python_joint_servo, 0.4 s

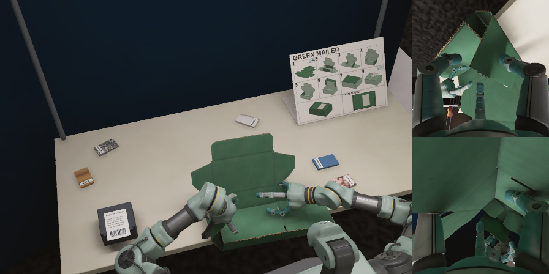R joints 47 53 -60 115 -132 30 84, 557 -120 62, 60 70 -38, -79 60 -15, 85, tips 0 -43 149, 47 30 146, -46 26 147. L joints 76 32 -61 121 -144 116 110, 478 64 134, 29 -31 -91, 42 89 -17, 75, tips 0 46 147, 41 -23 147, -38 -22 147. Torso joints 255. Base. Camera -369 395 1409, 67 -22 -70, -35 -93 -4
right.servo_j([0.820, 0.932, -1.055, 2.002, -2.312, 0.528, 1.463])
right.gripper.move(0.085)
right.move_thumb(0.000, -0.043, 0.149)
right.move_index(0.047, 0.030, 0.146)
right.move_middle(-0.046, 0.026, 0.147)
left.servo_j([1.324, 0.556, -1.063, 2.104, -2.508, 2.021, 1.924])
left.gripper.move(0.075)
left.move_thumb(0.000, 0.046, 0.147)
left.move_index(0.041, -0.023, 0.147)
left.move_middle(-0.038, -0.022, 0.147)
torso.move(0.255)
base.move(0.000, 0.000, 0.000)

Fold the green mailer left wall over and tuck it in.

right.servo_j([0.822, 0.930, -1.065, 2.003, -2.334, 0.540, 1.451])
right.gripper.move(0.103)
right.move_index(0.073, 0.040, 0.140)
right.move_middle(-0.046, 0.027, 0.147)
left.servo_j([1.595, 0.413, -1.260, 1.806, -2.310, 2.138, 1.463])
left.gripper.move(0.081)
left.move_thumb(0.000, 0.048, 0.147)
left.move_index(0.042, -0.024, 0.147)
left.move_middle(-0.042, -0.024, 0.147)
